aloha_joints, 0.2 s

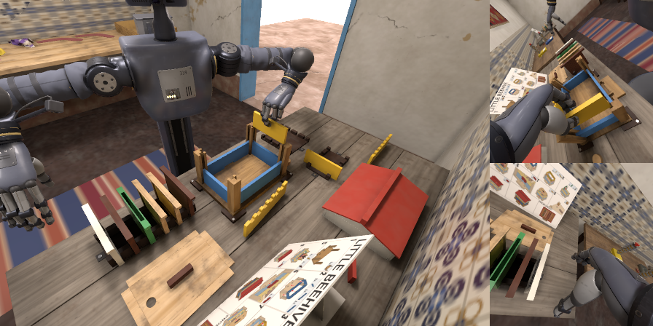R joints 1 87 18 120 78 -76 30, 456 -406 224, 0 0 -100, 100 0 0, 96, tips 15 -12 123, 21 106 124, 4 106 125, -13 107 122, -28 104 102. L joints 69 81 -53 125 116 -71 -30, 382 240 212, 1 -4 -100, -28 96 -4, 6, tips 15 -37 124, 24 -57 125, 6 -58 125, -10 -42 56, -22 -42 51. Torso joints 632. Base. Camera 932 -188 635, -63 38 -67, 49 87 4
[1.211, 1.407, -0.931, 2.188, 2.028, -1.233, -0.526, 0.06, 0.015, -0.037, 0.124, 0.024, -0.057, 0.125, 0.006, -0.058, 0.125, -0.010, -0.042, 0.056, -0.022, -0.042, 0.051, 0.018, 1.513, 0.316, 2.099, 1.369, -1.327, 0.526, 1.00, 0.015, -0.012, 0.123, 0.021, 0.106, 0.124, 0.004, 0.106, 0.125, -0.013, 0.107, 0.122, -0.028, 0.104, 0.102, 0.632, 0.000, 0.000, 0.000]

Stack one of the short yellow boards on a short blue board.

[1.186, 1.417, -0.942, 2.197, 2.014, -1.206, -0.542, 0.00, 0.016, -0.048, 0.120, 0.023, -0.051, 0.123, 0.006, -0.054, 0.123, -0.011, -0.043, 0.056, -0.021, -0.042, 0.051, 0.018, 1.512, 0.317, 2.100, 1.368, -1.328, 0.526, 1.00, 0.015, -0.012, 0.123, 0.021, 0.106, 0.124, 0.004, 0.106, 0.125, -0.013, 0.107, 0.122, -0.028, 0.104, 0.102, 0.632, 0.000, 0.000, 0.000]
